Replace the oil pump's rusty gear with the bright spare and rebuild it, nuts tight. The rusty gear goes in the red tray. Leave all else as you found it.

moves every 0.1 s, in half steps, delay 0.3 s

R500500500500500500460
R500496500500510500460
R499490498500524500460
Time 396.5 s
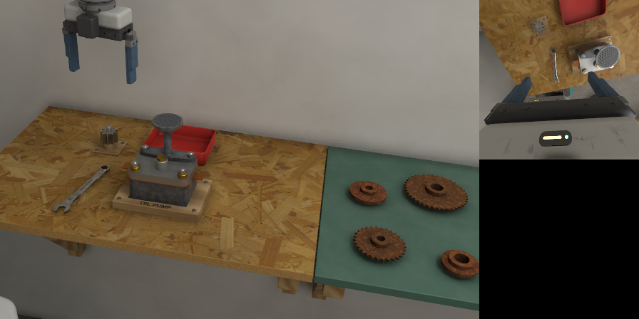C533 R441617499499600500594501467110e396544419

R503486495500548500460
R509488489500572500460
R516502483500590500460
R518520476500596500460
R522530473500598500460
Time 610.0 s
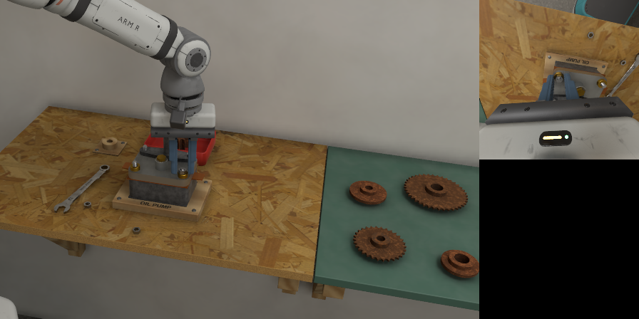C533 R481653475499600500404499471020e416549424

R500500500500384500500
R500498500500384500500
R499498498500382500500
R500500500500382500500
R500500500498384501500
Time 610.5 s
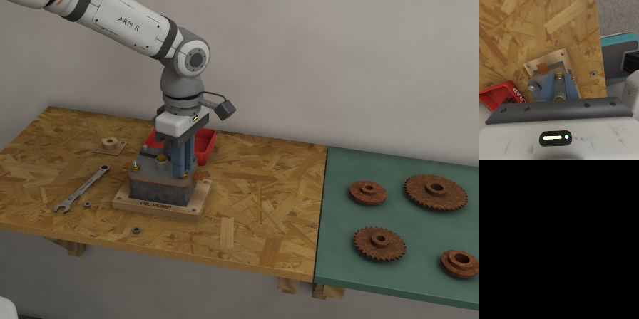C533 R481653475499600500477500403020e416549424

R500500500498384501500
R498500501501382502500
R500500500501382502500
R500500500500384500500
R500500500500384500500
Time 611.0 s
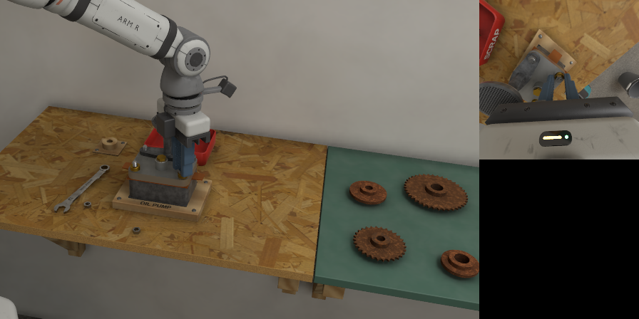C533 R481652475499600499573500432020e416549424

R500498500500382500500
R500498500500390500480
R500500500500430500500
R500500500500472500500
hold
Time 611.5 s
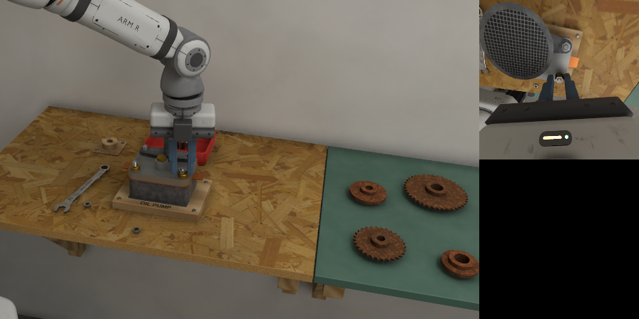C533 R481652475499600499596501529020e416549424

hold
hold
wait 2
R500500500500548500500
R500500500500596500500
R500500500500620500500
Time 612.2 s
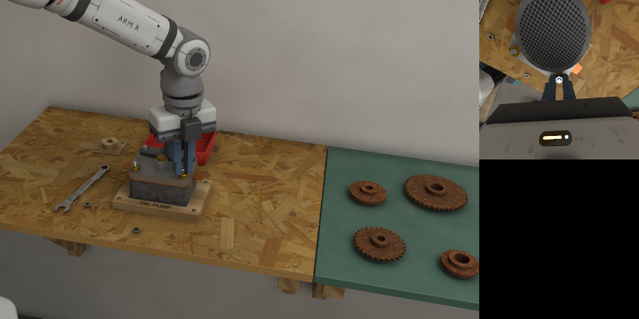C533 R481652475499600499587501549012e416549425

R500500500500620500500
R500500500499622498500
R499500498499622498500
R499500498500620500500
R498500501500620500500
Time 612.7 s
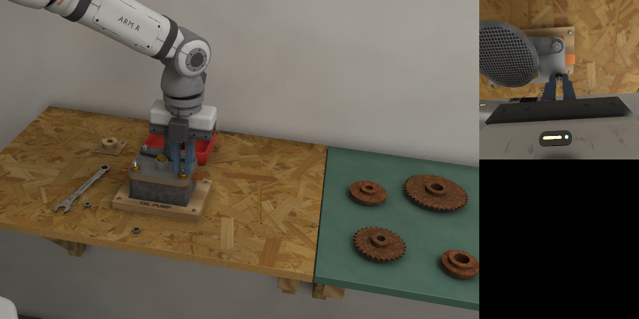C533 R481652475499600500594501465012e416549425

R498500501500622500500
R498500501500622500500
R498500501500620500500
R498500501500620500500
R498500501500622500500
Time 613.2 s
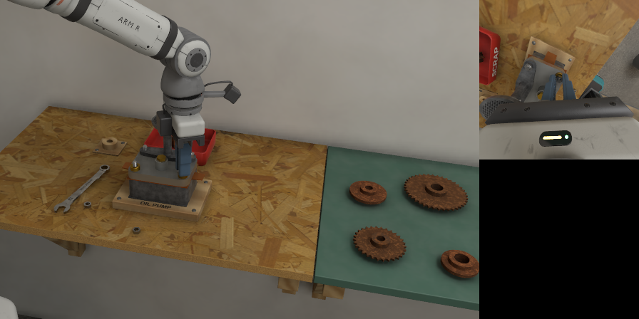C533 R481653475499600500512500401012e416549424

R498500501500618500500
R499500502500600500500
R499500502500578500500
R499500502500546500500
hold
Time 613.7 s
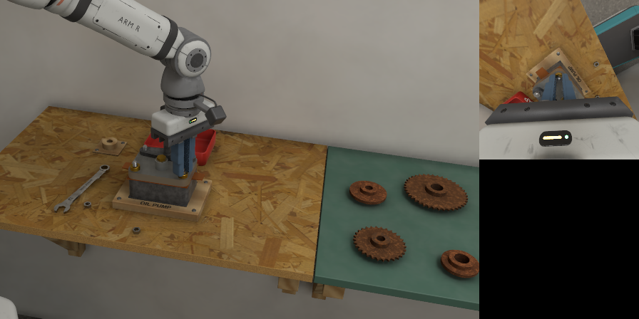C533 R481653475499600500420499440012e416549424

hold
hold
hold
R499500502500502500510
R499500502500502500508
hold
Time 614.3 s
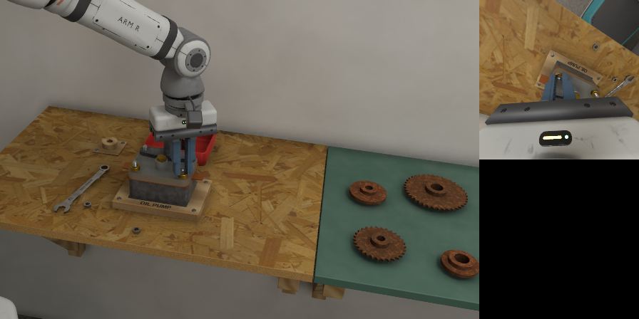C533 R481653475499600499407499463012e416549425

hold
hold
hold
R500494500500498500500
R499482498500492500500
R499474498500468500500
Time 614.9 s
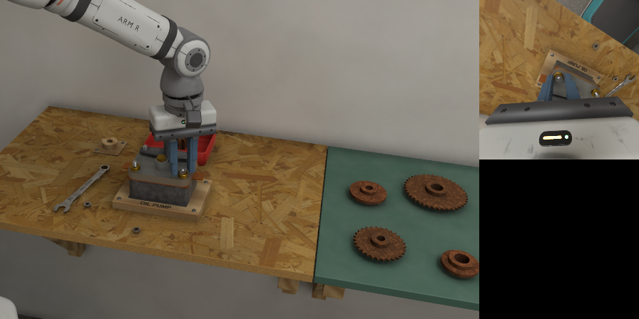C533 R481653475499600499407499464022e416549425

R499476496500436500500
R495484495500412500500
R492490492501402502500
R489498489501400502503
R486504485500400500500
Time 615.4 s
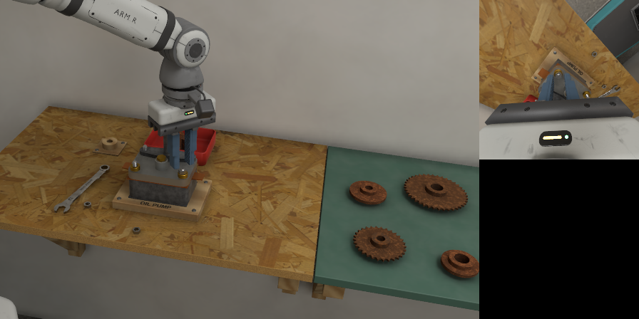C533 R480648474499600499428499430020e414548423

R483510482500400500500
R480514481500400500500
R480516481500400500500
R481514483500398500500
R480514481500398500500
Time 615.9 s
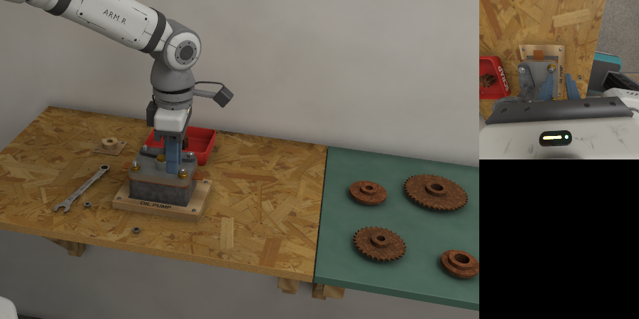C533 R476649471499600500510500400023e411547420

R482516480500400500500
R480516481500400500500
R481514483498400501500
R481516483498400501500
R480514481500398500500
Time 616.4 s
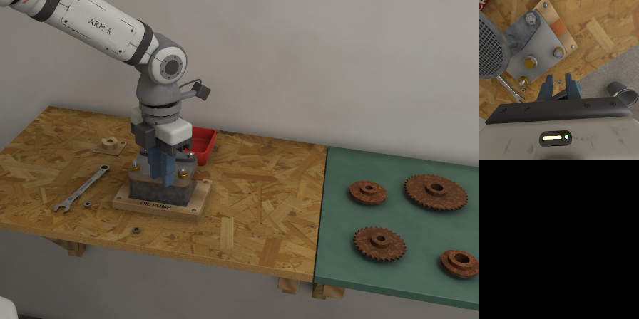C533 R471653466499600500584500446023e408546417

R480514481501398502500
R482514480500400500500
R483516482500400500500
R481516483500400500500
R483516484500400500500
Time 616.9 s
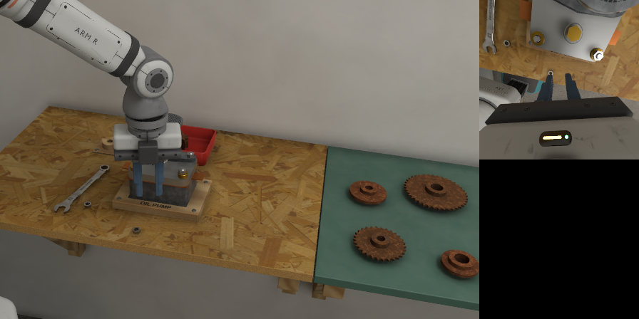C533 R466657461499600500594501533023e405545415

R486520487500398500500
R489522491500400500500
R492524494500402500500
R496524495500418500500
R499524498500448500500
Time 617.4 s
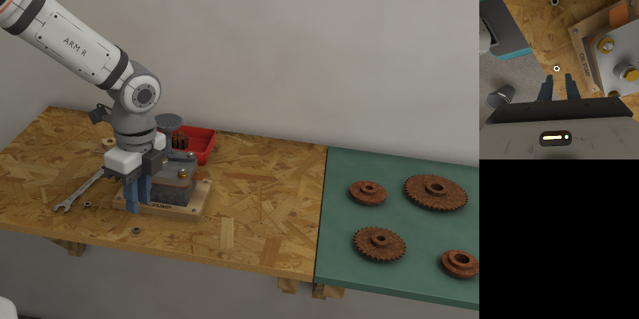C533 R462662457499600500533500594023e404544414

R500520500500476500500
hold
hold
hold
R500514500
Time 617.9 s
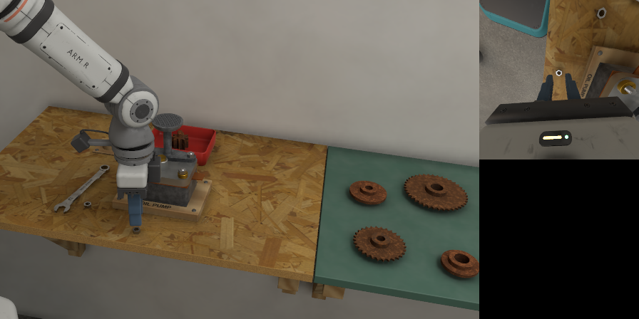C533 R462667456499600500491500600023e407545416

R500530500
R500536500
R498528501
R498516501
hold
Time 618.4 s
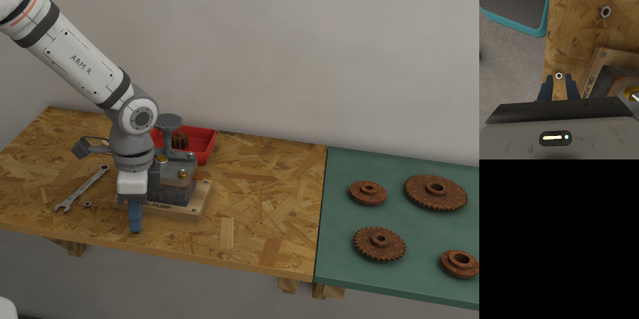C533 R462672456499600500492500600023e410546418

hold
R500500500500500500487
hold
hold
hold
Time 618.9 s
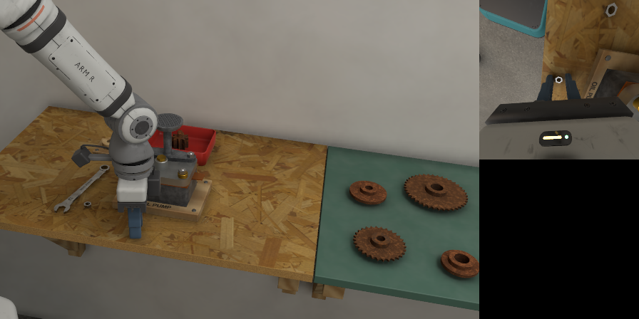C533 R462674456499600500492500600021e411547419

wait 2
R500486500
R501470502
R498446515500502500500
R496428530500504500500
R494420545500504500500
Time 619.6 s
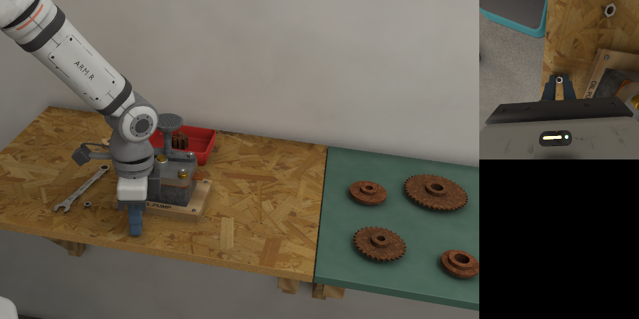C533 R462672457499600500492500600013e409546418

R493422556500504500500
R490424563500504500500
R490424561501504502500
R491436558501504502500
R492454554500504500500
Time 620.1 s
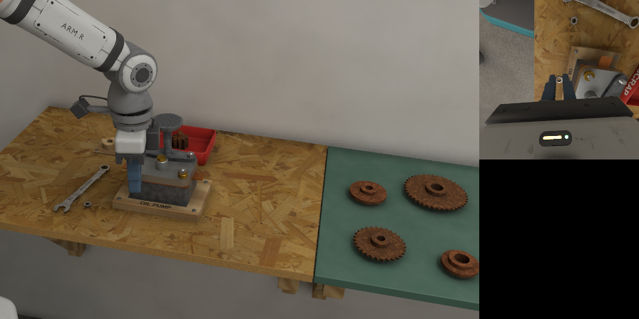C533 R460652469500600500495500600013e401544415

R494488533500504500500
R497514511
R500518500
hold
hold
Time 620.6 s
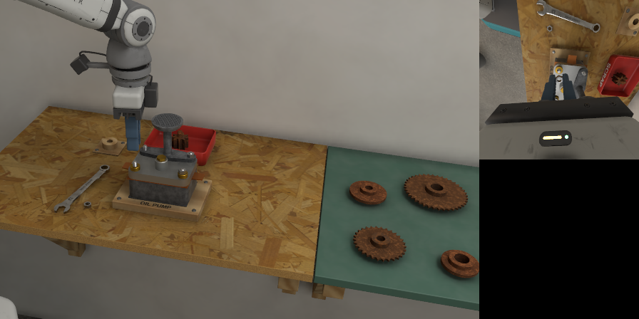C533 R458644479499600499498501600013e401544417

hold
R500512500
R499522498
R499528498
R500524500
R500520500
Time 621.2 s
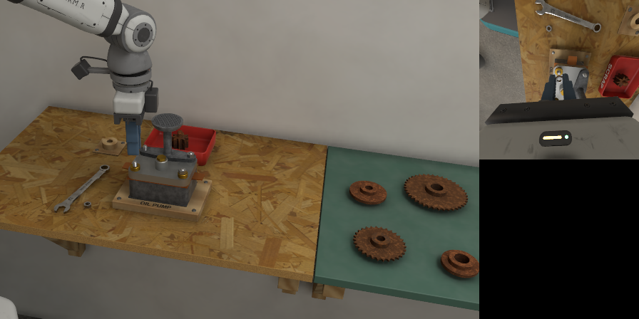C533 R458646479499600500498500600013e402545418

R500516500
hold
hold
hold
hold
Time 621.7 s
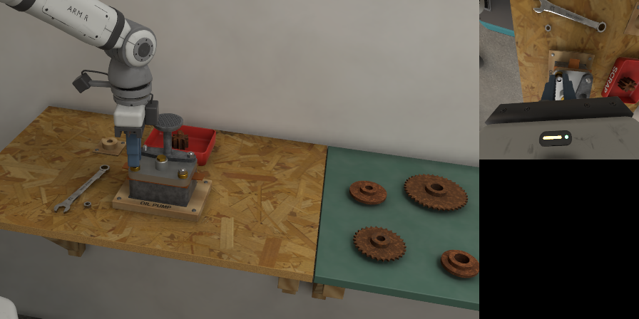C533 R458652479499600500498500600013e404545420

R500502500500546500500
R500502500500590500500
R500502500500612500500
R500502500500614500500
R499502498500616500500
R499502498500616500500
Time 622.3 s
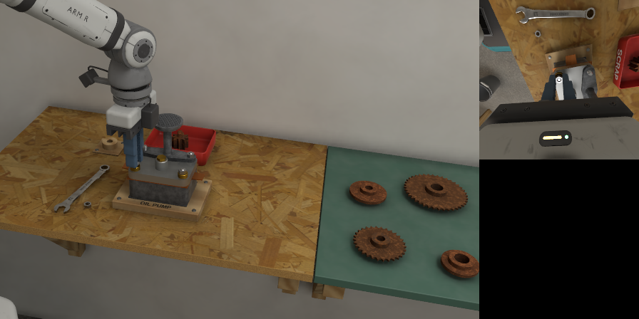C533 R458652479499600500546501589013e404545420

R499502498500616500500
R499502498498616501500
R499502498498616501500
R498502499500616500500
R498502499500614500500
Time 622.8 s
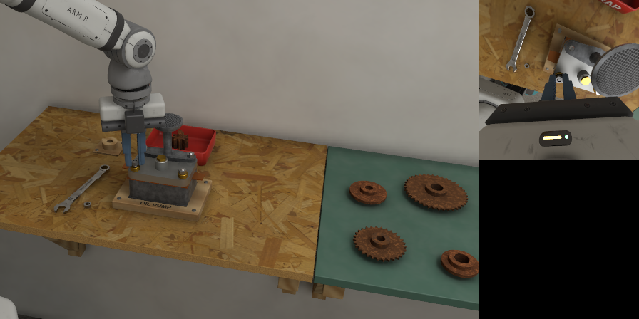C533 R458652479499600500600501506013e404545420

R498502499501614502500
R498502499501616502500
R498502499500616500500
R498502499498616501500
R498502499499616502500
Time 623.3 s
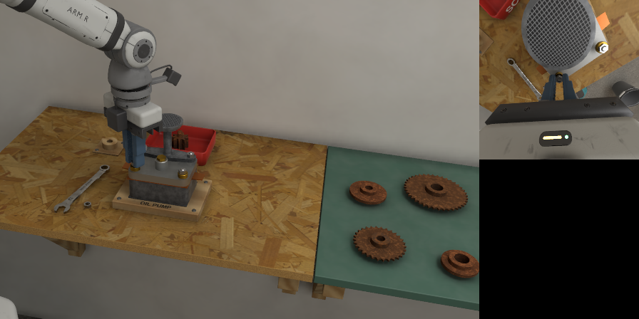C533 R458652479499600500558500418013e404545420

R498502499501616502500
R498502499500614500500
R498502499500614500500
R498502501500616500500
R498502501501616502500
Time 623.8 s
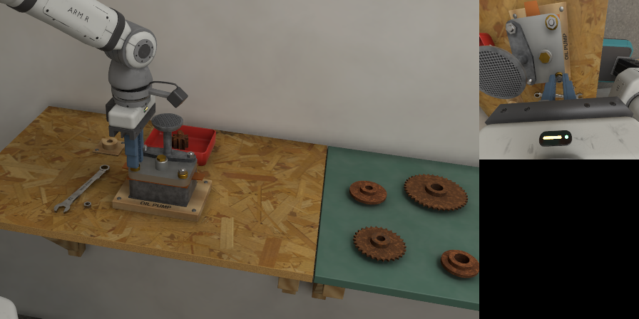C533 R458652479499600500460499408013e404545420

R498502501501616502500
R498502501500616500500
R498500501500612500500
R498500501500592500500
R498500501500568500508
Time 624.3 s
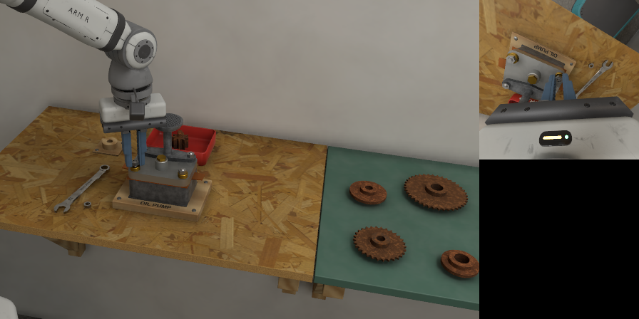C533 R458652479499600500401499486013e404545420

R498500501500538500500
hold
hold
R500500500500492500500
R500500500500452500500
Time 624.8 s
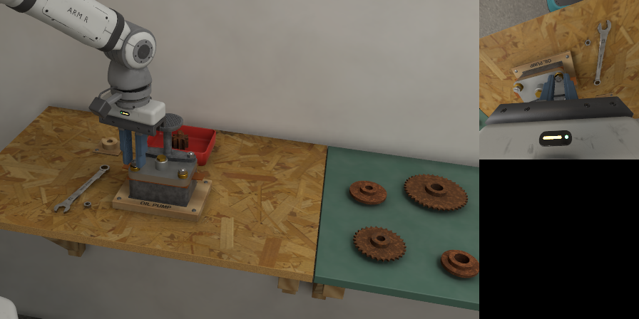C533 R458652479499600500407499537021e404545420

R500500500500408500500
R500500500500384500500
R500500500500378500500
R500500500500378500500
R502498499500378500500
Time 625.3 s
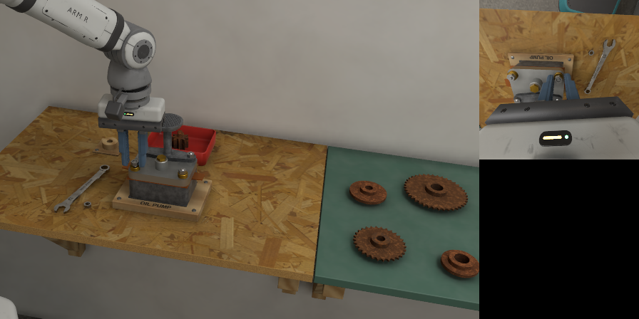C533 R458652479499600500401499484021e404545420

R502498499500378500500
R500500500500378500500
R500500500500378500500
R500500500500378500500
R500498500500378500500
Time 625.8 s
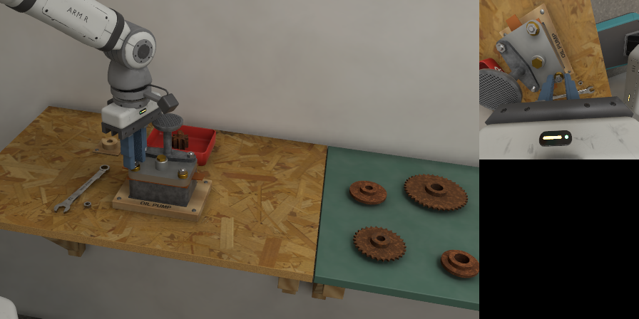C533 R458652479499600500469500405021e404545420

R500500500498378501500
R500500500498378501500
R500500500500378500500
R500500500500378500500
R500498500500378500500
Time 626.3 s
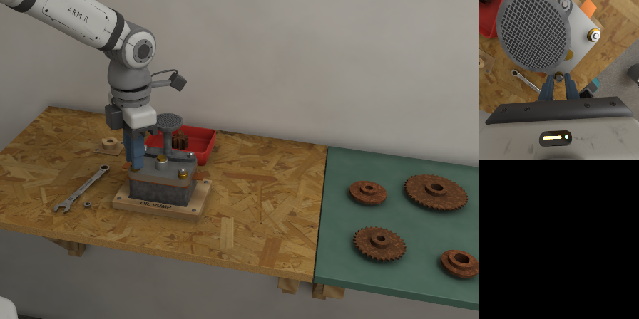C533 R458652479499600499570500429021e404545420

R501500502500378500500
R500500500500378500500
R499500498500378500500
R500498500500378500500
R500498500500380500500
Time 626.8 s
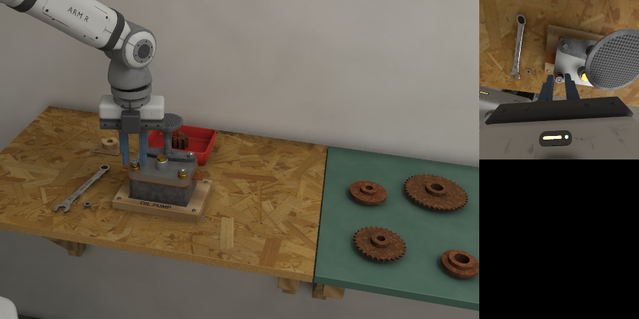C533 R458652479499600500596501529021e404545420

R500500500500378500500
R500500500500378500500
R500500500500386500490
R500500500500426500500
hold
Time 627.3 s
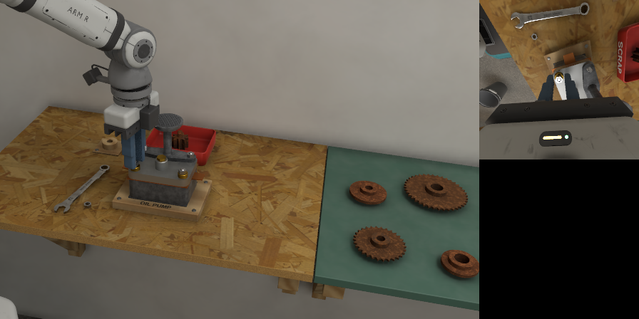C533 R458652479499600500518500598021e404545420

hold
hold
hold
R500500500500546500500
R500500500500592500500
R500500500500616500500
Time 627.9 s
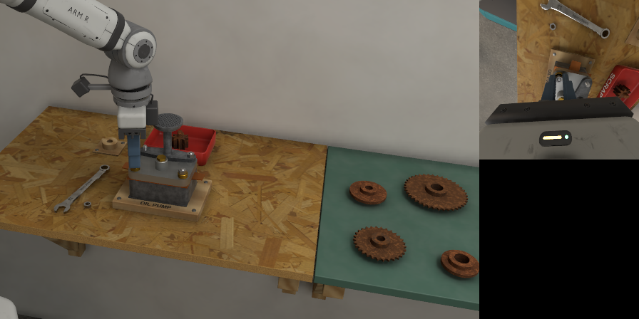C533 R458652479499600500486500599013e404545420

R500500500500618500500
R500500500500618500500
R500500500500616500500
R500500500500616500500
R500500500500616500500
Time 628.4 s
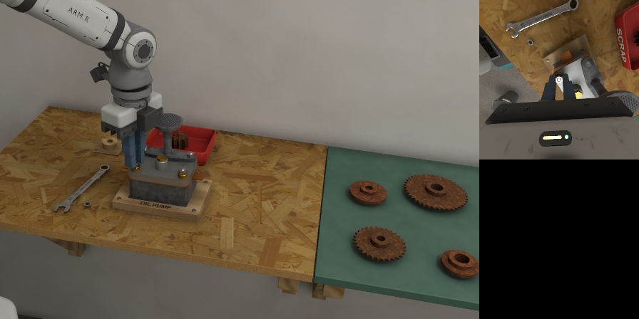C533 R458652479499600500572501570013e404545420

R500500500500618500500
R500500500500618500500
R500500500500616500500
R500500500500616500500
R500500500500618500500
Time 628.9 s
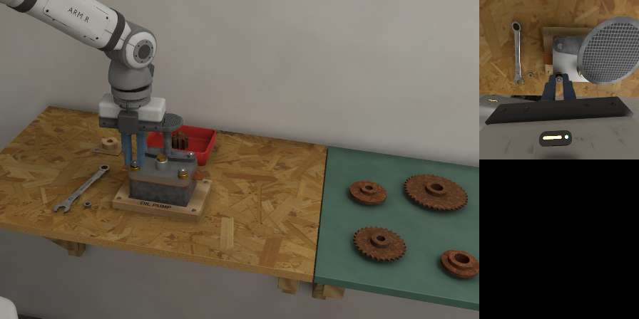C533 R458652479499600500596501473013e404545420

R500500500500618500500
R500500500500616500500
R500500500500616500500
R498500501500618500500
R498500501500618500500
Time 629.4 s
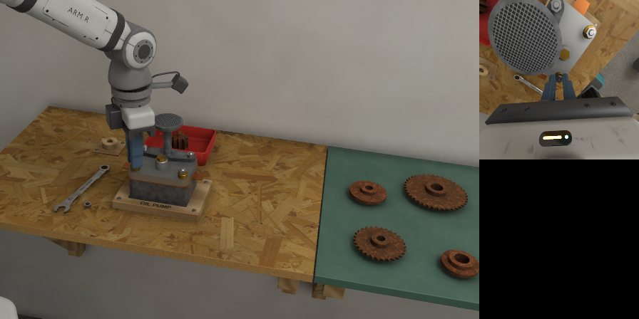C533 R458652479499600500525500403013e404545420

R498500501500616500500
R498500501500616500500
R498500501500618500500
R498500501500618500500
R500500500500616500500
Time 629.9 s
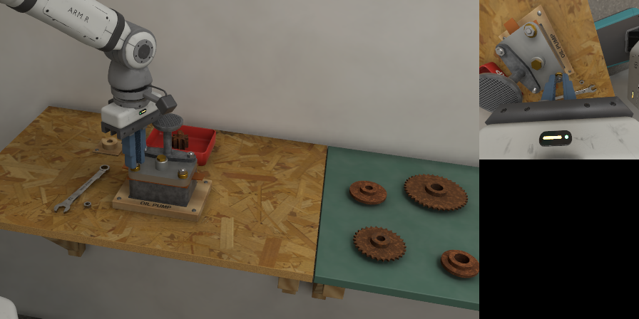C533 R458652479499600499429499430013e404545420

R500500500500612500500
R501500502500594500500
R501500502502570499507
R501500502502538499500
hold
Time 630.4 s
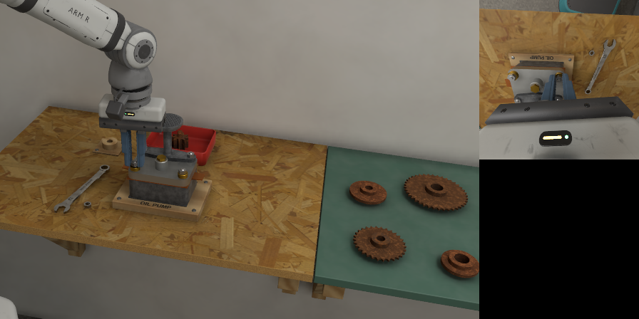C533 R458652479499600499402499521013e404545420

hold
R499500498500492500500
R499500498500452500500
R500498500500408500500
R500498500500382500500
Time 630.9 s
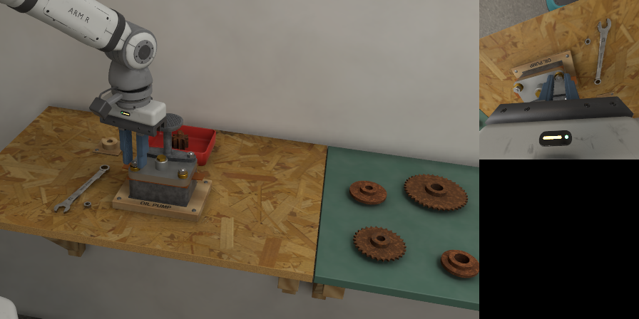C533 R458652479499600500406499535020e404545420

R500500500500378500500
R500500500500378500500
R500500500500378500500
R500500500500378500500
R500500500500378500500
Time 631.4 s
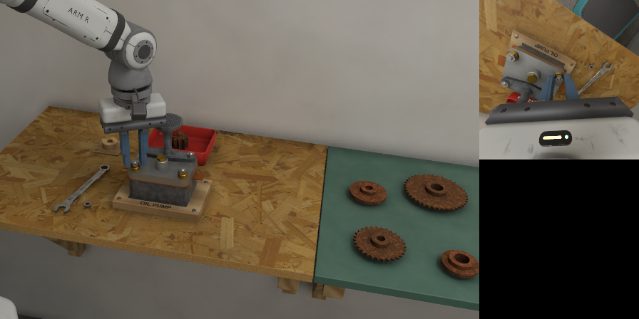C533 R458652479499600500418499443020e404545420

R500500500500378500500
R500500500500378500500
R500500500500378500500
R500498500500378500500
R500498500500378500500
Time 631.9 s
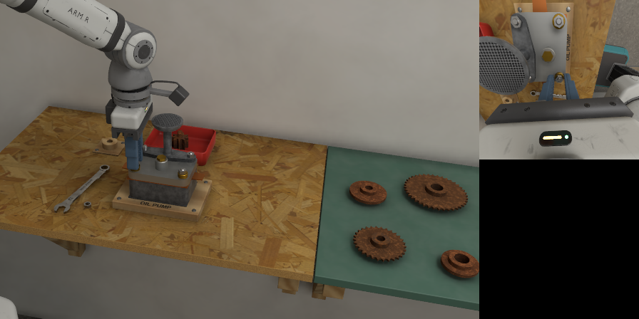C533 R458652479499600500512500401020e404545420

R500500500500378500500
R500500500500378500500
R500500500500378500500
R500500500500378500500
R500500500500380500500
